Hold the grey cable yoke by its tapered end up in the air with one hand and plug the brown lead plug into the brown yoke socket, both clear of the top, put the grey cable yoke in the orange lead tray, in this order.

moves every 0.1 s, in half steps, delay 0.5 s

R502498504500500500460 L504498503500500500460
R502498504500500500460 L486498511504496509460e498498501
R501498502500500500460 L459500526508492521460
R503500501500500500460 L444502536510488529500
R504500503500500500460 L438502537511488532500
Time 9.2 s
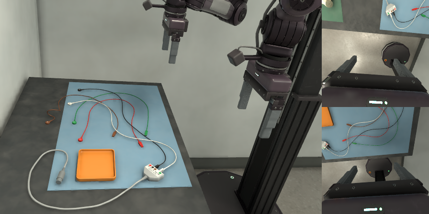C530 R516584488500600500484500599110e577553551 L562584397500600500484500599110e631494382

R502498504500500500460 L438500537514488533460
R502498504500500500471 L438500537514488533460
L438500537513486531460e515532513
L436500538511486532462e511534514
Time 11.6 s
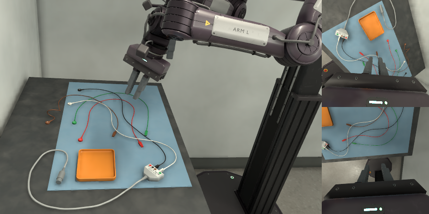C530 R516584488500600500484500599035e577553551 L490598437473596497412476541017e586544423

L488504512501488488500e462464514
hold
hold
hold
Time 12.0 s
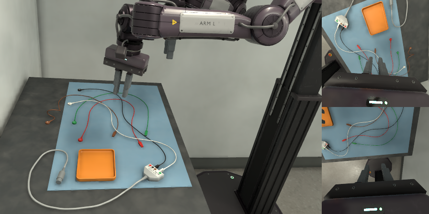C530 R516584488500600500484500599035e577553551 L482601443493600499403493524017e568537436

hold
hold
R503498505 L504496505
L506496504
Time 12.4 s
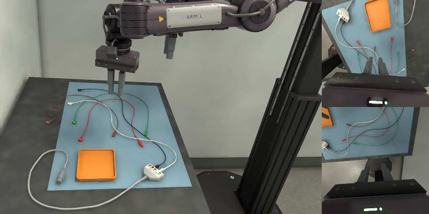C530 R516584488500600500484500599035e577553551 L479602445500600500401500517017e560531440

hold
hold
hold
hold
R501506502e498506496 L504504503e494502501
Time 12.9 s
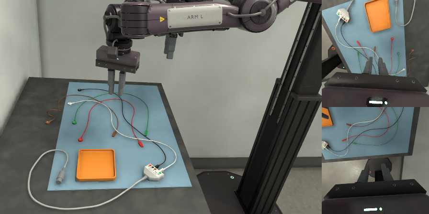C530 R516584488500600500484500599035e577553551 L479602445500600500401500517017e561531440

R501520502e498520496 L504518503e494516501
R504534503e498534496 L504532503e496530500
R503546501e499540498 L503544501e496536500
R501552502e501542497 L503550501e496536500
R502546504e499540498 L504544503e496536500
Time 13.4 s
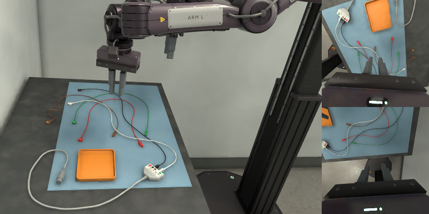C530 R516584488500600500484500599035e577553551 L479602445500600500401500517017e561531440

R504540503e499540498 L504538503e496534500
R501536502e496538497 L504536503e494534501
R501538502e498538496 L504536503e494534501
R501538502e498538496 L504536503e496534500
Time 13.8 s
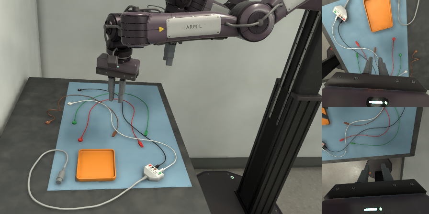C530 R516591488500600500484500599035e577560551 L480609445500600500401500517017e561538440

R503536501e496538497 L503534501e496534502
R503534501e496538497 L503534501e496534502
R501530502e496538497 L504530503e495534503
R502518504e496530495 L504516503e494526501
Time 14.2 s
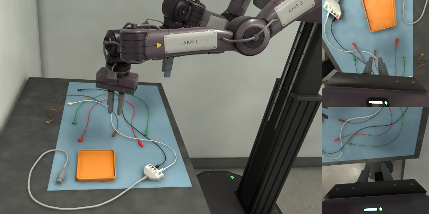C530 R516601488500600500484500599035e577569551 L480619445500600500401500517017e561547440

Re496512497 Le494508501
hold
L504498503
hold
